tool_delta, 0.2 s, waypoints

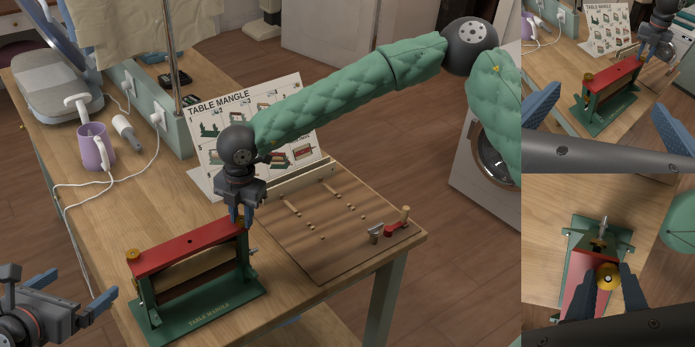R -56 806 851, 0 100 0, 88 0 -48, 27. L -311 666 550, 31 37 88, 94 0 -33, 110. Base. Camera 1032, -1 62 79, 100 1 0

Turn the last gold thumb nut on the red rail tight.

R499500500500500553473 L500500500 B500500500
